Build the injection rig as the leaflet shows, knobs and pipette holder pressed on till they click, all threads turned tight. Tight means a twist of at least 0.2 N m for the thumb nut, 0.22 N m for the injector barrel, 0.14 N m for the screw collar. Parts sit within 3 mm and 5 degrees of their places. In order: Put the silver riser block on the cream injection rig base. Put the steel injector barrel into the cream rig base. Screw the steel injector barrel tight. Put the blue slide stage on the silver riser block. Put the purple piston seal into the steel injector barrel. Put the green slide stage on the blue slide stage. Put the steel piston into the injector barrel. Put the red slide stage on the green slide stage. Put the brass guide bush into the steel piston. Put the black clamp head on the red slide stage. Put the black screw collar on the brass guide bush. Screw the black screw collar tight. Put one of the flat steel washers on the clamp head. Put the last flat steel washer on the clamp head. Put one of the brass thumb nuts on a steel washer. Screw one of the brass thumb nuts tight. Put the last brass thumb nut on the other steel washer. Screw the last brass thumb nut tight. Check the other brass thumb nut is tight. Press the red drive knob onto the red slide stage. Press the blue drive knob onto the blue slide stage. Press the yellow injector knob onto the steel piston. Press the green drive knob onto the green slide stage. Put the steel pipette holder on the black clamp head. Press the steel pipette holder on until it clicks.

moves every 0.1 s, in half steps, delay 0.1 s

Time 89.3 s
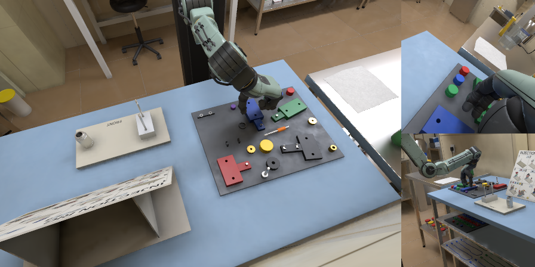C557 R541641359499600501595500530063t519515648i531597650m508598650r487548579e494592427

R500530500
R498516501
hold
hold
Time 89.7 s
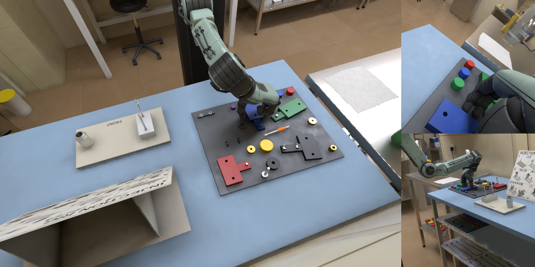C557 R541645359500600500595500530063t519515648i531597650m508598650r487548579e494592428

hold
Rt500505500i500496500m500496500
Rt500507500i500495500m500495500
Ri500495500m500495500
Rt500504500i500495500m500495500
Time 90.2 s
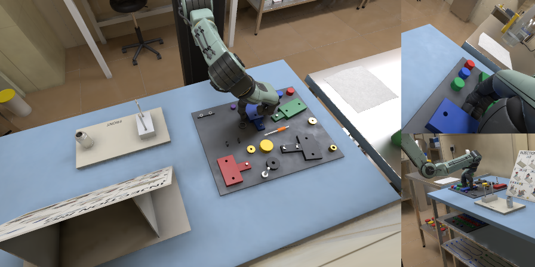C557 R541645359500600500595500530053t519521648i531592650m508594650r487548579e494592428

Rt500503500i500495500m500495500
Rt500503500i500495500m500495500
Rt500498500i500495500m500495500
Ri499500500m500498500
R500500500t501506499i499497499m500497499r500500499
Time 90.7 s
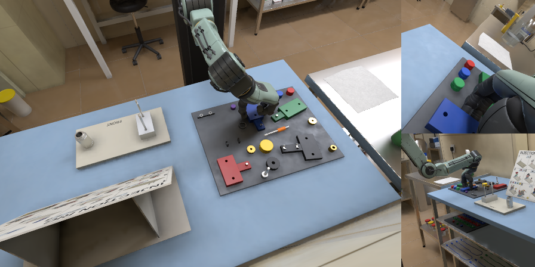C557 R541645359500600500595500530049t519520648i531588650m508588650r487548579e494592428

Rt501514498i499494499m500495498r500500497
Rt502519497i499491498m500492497r500500496
hold
Rt501518497i499491498m500491497r500500497
Rm499492498r500500497
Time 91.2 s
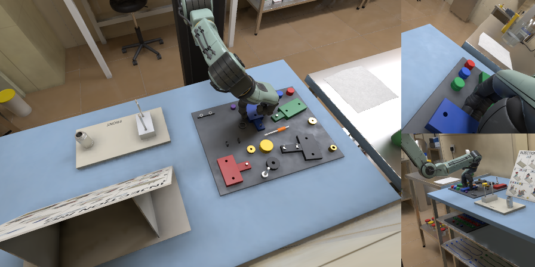C557 R541645359500600500595500530045t519523648i530587650m508587649r487549575e494592428

Rr500500497
Rr500501497
Rm500492498r500501497
R500490500500506500500
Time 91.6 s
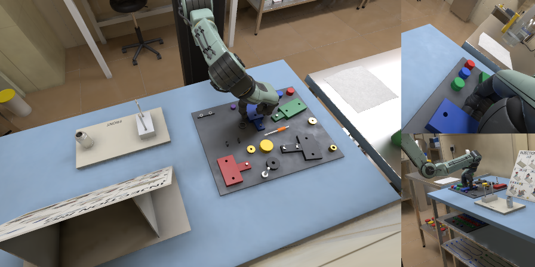C557 R541645359499600500595500530045t519523648i530587650m508587649r487549571e494592428

R497472499500512500500r500501497
R489462500499520498500
R480460500499528498500
R473466498500534500500r499502499
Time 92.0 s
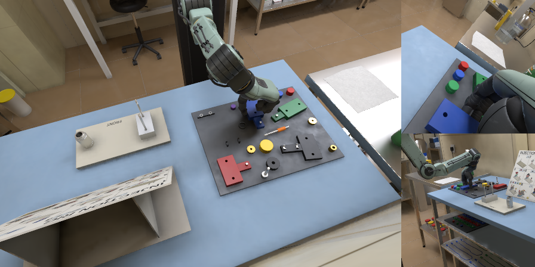C557 R540639359500600500598500518045t519523648i530587650m508587650r487550568e492594432

R470472495500536500500
R468474496500536500500
R466476497501536502500
R464478498501534502500
